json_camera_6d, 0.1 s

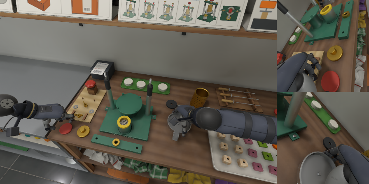R 193 143 631, 0 68 73, -12 -73 68, 96, tips 15 -18 120, 21 107 124, 4 103 125, -12 102 122, -28 100 104. L -340 151 597, -1 69 73, -88 34 -33, 35, tips 15 -12 112, 15 -82 113, 6 -44 74, -10 -41 66, -21 -40 59. Base. Camera 573, 0 -69 -73
{"right": {"position": [0.193, 0.143, 0.631], "rotation": [-0.993, 0.086, -0.085, -0.121, -0.728, 0.675], "gripper": 0.096, "thumb": [0.015, -0.018, 0.120], "index": [0.021, 0.107, 0.124], "middle": [0.004, 0.103, 0.125], "ring": [-0.012, 0.102, 0.122], "little": [-0.028, 0.100, 0.104]}, "left": {"position": [-0.340, 0.151, 0.597], "rotation": [0.470, 0.645, -0.603, -0.883, 0.338, -0.327], "gripper": 0.035, "thumb": [0.015, -0.012, 0.112], "index": [0.015, -0.082, 0.113], "middle": [0.006, -0.044, 0.074], "ring": [-0.010, -0.041, 0.066], "little": [-0.021, -0.040, 0.059]}, "base": [0.000, 0.000, 0.000]}

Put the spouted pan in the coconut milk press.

{"right": {"position": [0.193, 0.144, 0.631], "rotation": [-0.993, 0.086, -0.084, -0.121, -0.725, 0.678], "gripper": 0.091, "thumb": [0.016, 0.017, 0.127], "index": [0.020, 0.091, 0.128], "middle": [0.004, 0.096, 0.126], "ring": [-0.012, 0.100, 0.122], "little": [-0.028, 0.100, 0.105]}, "left": {"position": [-0.340, 0.151, 0.597], "rotation": [0.470, 0.645, -0.603, -0.883, 0.337, -0.327], "gripper": 0.035, "thumb": [0.015, -0.012, 0.112], "index": [0.015, -0.082, 0.113], "middle": [0.006, -0.044, 0.075], "ring": [-0.010, -0.041, 0.066], "little": [-0.021, -0.040, 0.059]}, "base": [0.000, 0.000, 0.000]}
